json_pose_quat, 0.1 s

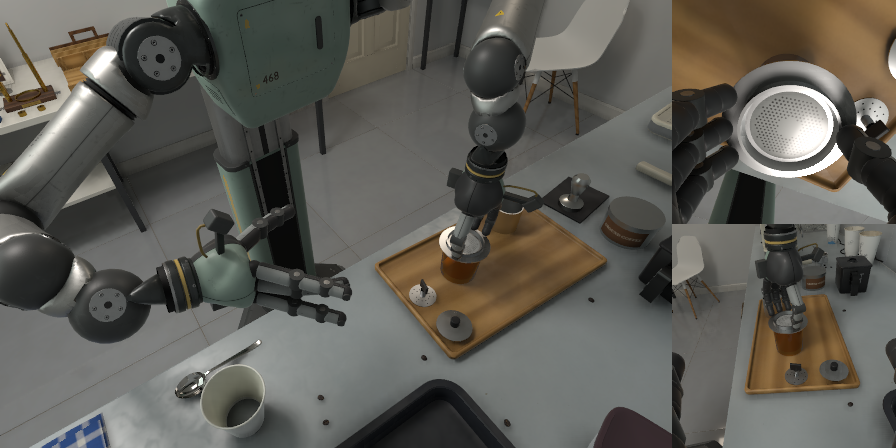R 480 -231 264, 16 97 -19, 99 -16 0, 126, tips 0 -76 145, 23 103 129, 0 74 147, -23 103 129. L 529 76 105, 0 0 -100, 27 -96 0, 67, tips 0 44 145, 23 -38 147, 0 -41 147, -23 -38 147. Base. Camera 793 -413 661, -57 42 -71, 63 77 -5
{"right": {"position": [0.480, -0.231, 0.264], "rotation": [0.412, -0.589, -0.500, -0.484], "gripper": 0.126, "thumb": [0.000, -0.076, 0.145], "index": [0.023, 0.103, 0.129], "middle": [0.000, 0.074, 0.147], "ring": [-0.023, 0.103, 0.129]}, "left": {"position": [0.529, 0.076, 0.105], "rotation": [0.002, 0.990, 0.138, -0.001], "gripper": 0.067, "thumb": [0.000, 0.044, 0.145], "index": [0.023, -0.038, 0.147], "middle": [0.000, -0.041, 0.147], "ring": [-0.023, -0.038, 0.147]}, "base": [0.000, 0.000, 0.000]}

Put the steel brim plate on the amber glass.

{"right": {"thumb": [0.000, -0.075, 0.145]}, "left": {"position": [0.528, 0.075, 0.104], "gripper": 0.052, "thumb": [0.000, 0.034, 0.145], "index": [0.023, -0.036, 0.148], "middle": [0.000, -0.036, 0.147], "ring": [-0.023, -0.036, 0.148]}}
